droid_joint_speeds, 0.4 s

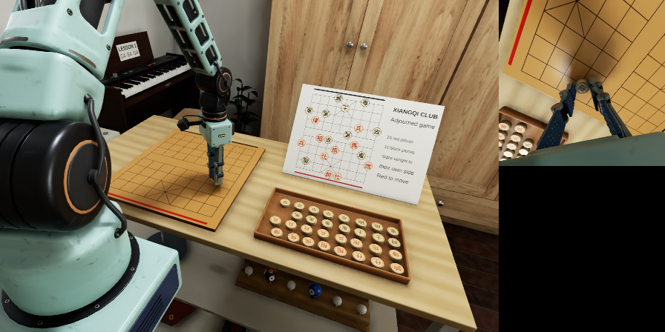R joints -17 42 -17 109 22 32 29, 495 21 825, 0 0 -100, 70 72 0, 29. Torso joints 364. Base. Camera -115 -260 1306, 80 23 -55, 32 -95 6

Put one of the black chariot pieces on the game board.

[0.05, 0.08, 0.05, 0.01, 0.03, -0.09, -0.05, 0.72, 0.000, 0.000, 0.000, 0.000]
